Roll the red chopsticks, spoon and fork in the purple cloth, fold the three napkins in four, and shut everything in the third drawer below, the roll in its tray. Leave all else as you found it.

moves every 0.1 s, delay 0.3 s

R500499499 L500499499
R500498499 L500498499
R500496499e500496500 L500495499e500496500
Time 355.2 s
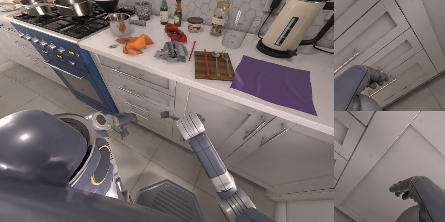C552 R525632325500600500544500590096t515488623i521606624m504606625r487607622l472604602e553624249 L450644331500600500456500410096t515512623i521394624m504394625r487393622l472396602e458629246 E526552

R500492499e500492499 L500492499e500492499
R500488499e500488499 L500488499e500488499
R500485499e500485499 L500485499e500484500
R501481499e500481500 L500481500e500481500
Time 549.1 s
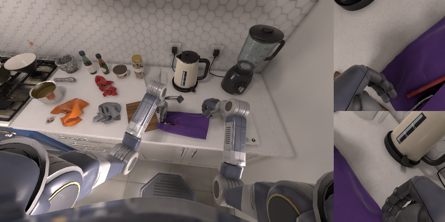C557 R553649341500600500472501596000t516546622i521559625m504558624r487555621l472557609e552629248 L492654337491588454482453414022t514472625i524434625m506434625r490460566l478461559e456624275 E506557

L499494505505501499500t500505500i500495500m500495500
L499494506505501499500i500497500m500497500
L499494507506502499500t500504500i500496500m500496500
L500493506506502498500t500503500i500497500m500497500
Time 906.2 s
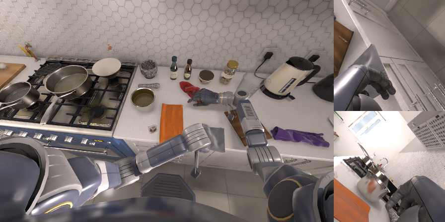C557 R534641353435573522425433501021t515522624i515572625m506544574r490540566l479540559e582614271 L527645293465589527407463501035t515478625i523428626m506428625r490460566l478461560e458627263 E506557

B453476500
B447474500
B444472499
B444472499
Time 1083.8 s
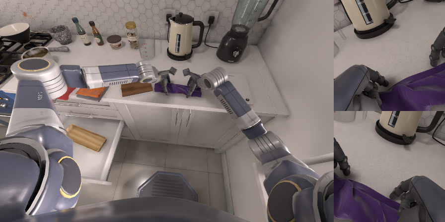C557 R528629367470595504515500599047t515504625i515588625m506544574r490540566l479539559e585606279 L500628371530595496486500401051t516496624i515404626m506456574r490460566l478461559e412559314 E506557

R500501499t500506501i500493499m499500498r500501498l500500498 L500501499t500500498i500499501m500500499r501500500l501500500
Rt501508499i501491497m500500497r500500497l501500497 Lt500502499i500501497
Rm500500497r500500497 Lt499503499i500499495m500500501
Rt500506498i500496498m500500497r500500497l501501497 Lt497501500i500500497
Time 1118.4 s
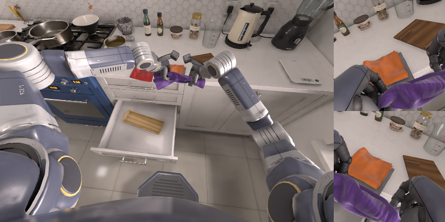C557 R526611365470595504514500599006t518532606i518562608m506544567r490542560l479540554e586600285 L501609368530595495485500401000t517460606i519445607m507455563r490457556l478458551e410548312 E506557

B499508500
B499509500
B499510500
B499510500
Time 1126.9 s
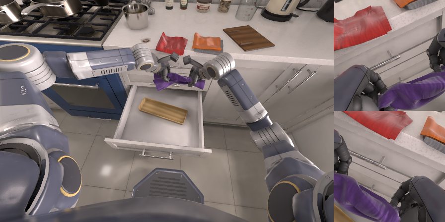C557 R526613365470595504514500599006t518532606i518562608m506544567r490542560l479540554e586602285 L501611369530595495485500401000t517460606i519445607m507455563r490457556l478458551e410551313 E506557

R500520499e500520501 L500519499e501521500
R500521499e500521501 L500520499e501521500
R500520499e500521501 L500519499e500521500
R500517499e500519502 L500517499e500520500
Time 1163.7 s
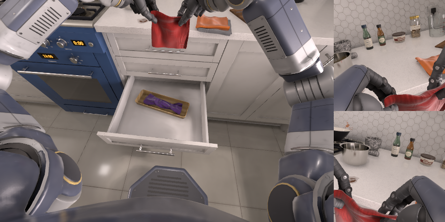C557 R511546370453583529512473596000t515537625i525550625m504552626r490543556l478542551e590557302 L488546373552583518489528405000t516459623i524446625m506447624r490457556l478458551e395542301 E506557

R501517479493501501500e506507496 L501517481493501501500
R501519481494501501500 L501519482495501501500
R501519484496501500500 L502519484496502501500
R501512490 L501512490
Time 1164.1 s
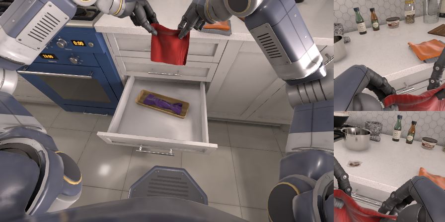C557 R511554360452586519515486598000t515537625i525550625m504552626r490543556l478542551e592559300 L488554363551586504486513402000t516459623i524446625m506447624r490457556l478458551e394546300 E506557

R501503496499500500500
hold
R500499499
hold
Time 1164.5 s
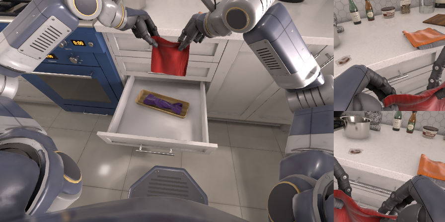C557 R511559355452586517516490598000t515537625i525550625m504552626r490543556l478542551e593562299 L488559359551586500484510402000t516459623i524446625m506447624r490457556l478458551e393549300 E506557

hold
hold
hold
hold
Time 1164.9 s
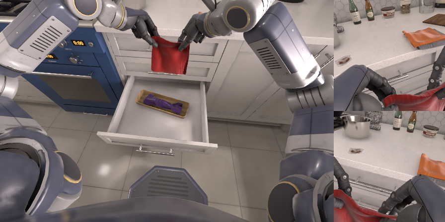C557 R511559355452586516516491598000t515537625i525550625m504552626r490543556l478542551e593562299 L488559359551586500484509402000t516459623i524446625m506447624r490457556l478458551e393549300 E506557

R501510493 L501510494
R501520487499501500500 L501520488499500500500
R501524485 L501524486498501500500e494510494
R502524485499501500500 L502523486e494509494
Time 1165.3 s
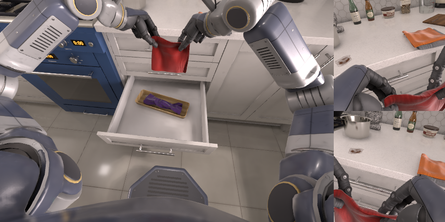C557 R511559355452586516516490598000t515537625i525550625m504552626r490543556l478542551e593562299 L488559359551586500484510402000t516459623i524446625m506447624r490457556l478458551e393549300 E506557

R502524485499501501500 L502523486499501501500
R501523485498501500500 L502523486499501501500
R502523486498501500500e506513491 L501524486499501500500
R501524485499501500500 L501524486499501500500
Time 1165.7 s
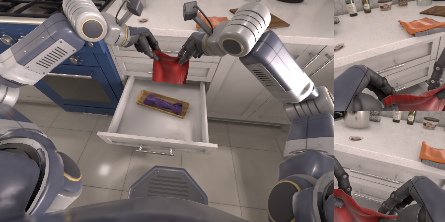C557 R512570349452586516517492598000t515537625i525550625m504552626r490543556l478542551e596569296 L489570353550586498483508402000t516459623i524446625m506447624r490457556l478458551e390553297 E506557

R502523485499501500500 L502523486499501500500
R502523486499501500500 L502523486498501500500
R502524486499501500500 L501524486498501501500e498511495
R501524486498501500500 L501524487499501501500e497510494
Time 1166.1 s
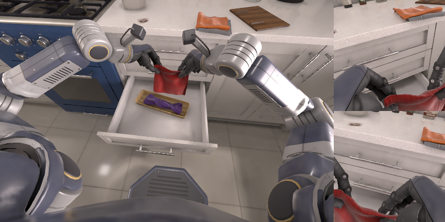C557 R512581343452586515519494598000t515537625i525550625m504552626r490543556l478542551e598576292 L489580347550587496482506402000t516459623i524446625m506447624r490457556l478458551e388559295 E506557

R501524487 L501524488e497513493
R500525489499501500500 L501525489499501500500e498515493
R500526490 L501525491
R501526490e504515484 L500525491499501500500
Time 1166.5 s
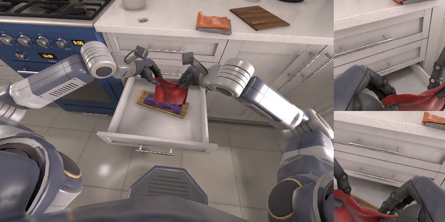C557 R513591337452587513520496598000t515537625i525550625m504552626r490543556l478542551e600583287 L490591342549587494480504402000t516459623i524446625m506447624r490457556l478458551e387565292 E506557

R501525490499501500500e504514484 L500526491
R501525490e502515483 L500526491499501501500
R500526490499501500500e501516483 L500525491
R500526490e501515482 L501525491
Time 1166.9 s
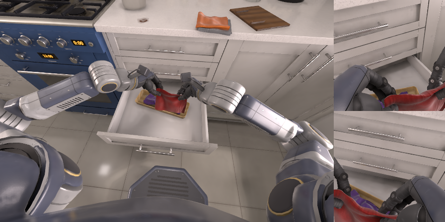C557 R513604332452587513522497598000t515537625i525550625m504552626r490543556l478542551e601592279 L490604337549586491479502402000t516459623i524446625m506447624r490457556l478458551e386574287 E506557

R501526490499501500500e502514482 L501526491499501500500
R501525490e502512482 L500525491
R500522491 L500522492
R500519493499500500500 L500519493
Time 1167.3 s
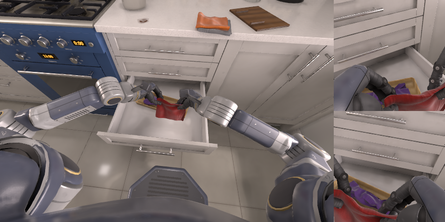C557 R513616328452587513523499597000t515537625i525550625m504552626r490543556l478542551e602599271 L490616334549587489478501403000t516459623i524446625m506447624r490457556l478458551e386580283 E506557

R500514495 L500514495
R500508497 L500508497500501500500
R501503498500501500500 L500503498
hold
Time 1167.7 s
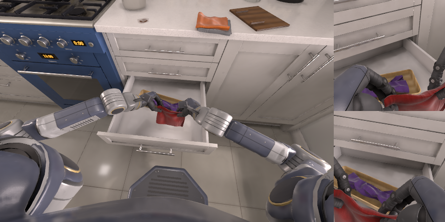C557 R513624326452587512523500597000t515537625i525550625m504552626r490543556l478542551e602602266 L490624331549587489477501403000t516459623i524446625m506447624r490457556l478458551e386585280 E506557

R500500499
hold
hold
hold
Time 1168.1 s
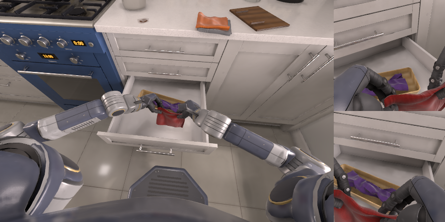C557 R513625325452587512524500597000t515537625i525550625m504552626r490543556l478542551e602603264 L490625331549587489477500403000t516459623i524446625m506447624r490457556l478458551e386586279 E506557

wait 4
R500502498 L500502498
R500504496 L500505495
R500508493 L500508492
R500510490500499500500 L500510490500499500500
R500511489 L500512489
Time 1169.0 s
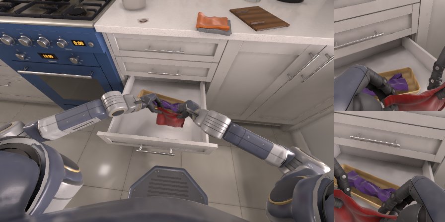C557 R513626325452587512524500597000t515537625i525550625m504552626r490543556l478542551e602603264 L490625330549587489477500403000t516459623i524446625m506447624r490457556l478458551e386586279 E506557

R500512489 L500512489
R500513489 L500512489e500505492
R500512489500499501500 L500513489
R500512490 L499513489
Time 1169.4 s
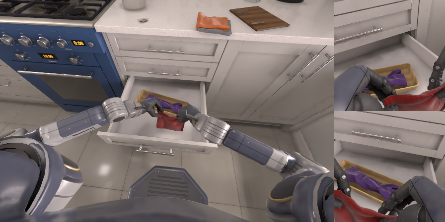C557 R513630321452587512523500597000t515537625i525550625m504552626r490543556l478542551e602605260 L490630327549587489477500403000t516459623i524446625m506447624r490457556l478458551e387590274 E506557

R500512490500499500500e504498493 L499512489499499501500
R500512491e504498495 L500512491
R501512493 L500511493500500500500
R501511495 L500510495
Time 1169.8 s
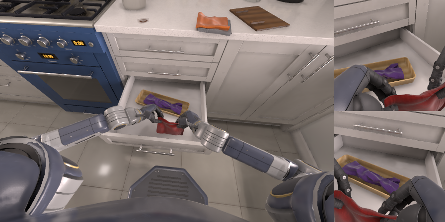C557 R513636317451586511522500597000t515537625i525550625m504552626r490543556l478542551e604605254 L490636322549587489478500403000t516459623i524446625m506447624r490457556l478458551e387594269 E506557

R500510496 L500510496
R501510499 L501510499
R501510502 L501510503
R502511506 L501511506499500500500
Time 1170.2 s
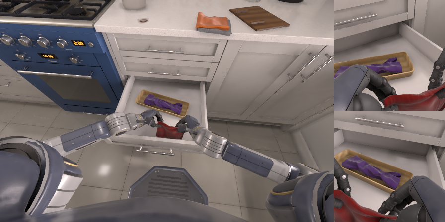C557 R513640314451586511522500598000t515537625i525550625m504552626r490543556l478542551e605605252 L490640319548587489478500402000t516459623i524446625m506447624r490457556l478458551e387596266 E506557

R502511509499500500500 L502512508
R502511510 L502512510
R502512510 L502511511
R502512510 L502511511499500500500
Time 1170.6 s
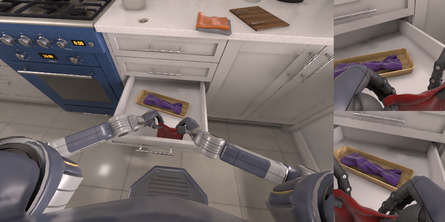C557 R514646316451587511522500598000t515537625i525550625m504552626r490543556l478542551e604606252 L490646321548587488478499402000t516459623i524446625m506447624r490457556l478458551e389598267 E506557

R503511511499500500500 L502511510
R503511511 L502511511
R503510511 L502511511
R503510511 L502511511500500501500
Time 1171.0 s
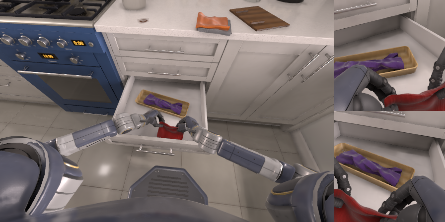C557 R514651320451587510522501598000t515537625i525550625m504552626r490543556l478542551e604606252 L491651325548587487478498402000t516459623i524446625m506447624r490457556l478458551e391599270 E506557

R502510512499500501500e499498508 L502510511
R502511512e499498509 L502510512499499500500
R503511511 L502511512
R503510511 L502511511
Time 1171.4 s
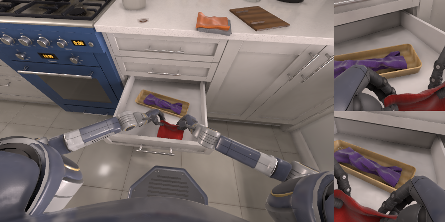C557 R515655325451587509522502598000t515537625i525550625m504552626r490543556l478542551e603606254 L492656330548587487478497403000t516459623i524446625m506447624r490457556l478458551e393600273 E506557

R503510511499500500500 L503510511499500500500
R502510511 L502510511
R502510511 L502510511
R502508508 L501507508500500501500e505497511
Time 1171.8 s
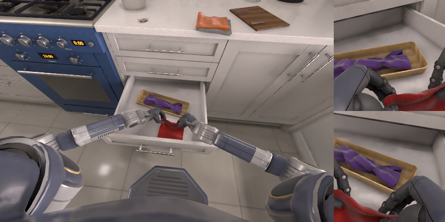C557 R516660330450586508522503598000t515537625i525550625m504552626r490543556l478542551e602606257 L493661335548587486479496402000t516459623i524446625m506447624r490457556l478458551e396601277 E506557

R502505505499500500500 L501505505
R501502502 L501502502500500500500
hold
hold
